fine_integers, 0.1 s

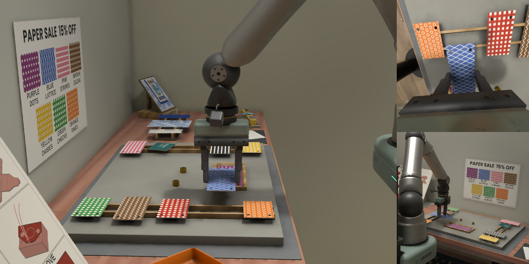R 507 139 71, 0 0 -100, 100 0 0, 55. Base. Camera 490 1142 422, 6 -97 -24, -100 -6 -1
50734,13919,7133,-22185,-22171,15,5546,0,0,0

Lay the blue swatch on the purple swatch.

50154,9168,7116,-22189,-22169,50,5533,1,-20,1
